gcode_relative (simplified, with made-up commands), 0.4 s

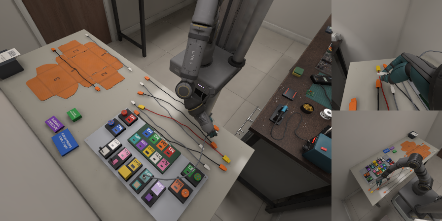R 356 304 93, -40 41 -82, 65 76 6, 0, tips 10 31 105, 13 47 106, 6 38 53. Base. Camera 747 357 696, -45 -36 -82, -67 74 5

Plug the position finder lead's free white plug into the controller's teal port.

G91 G1 X-20.0 Y66.5 Z-50.4 A3.8 B5.6 C10.4 S0.4
M100 (thumb) -1.3 0.8 0.1
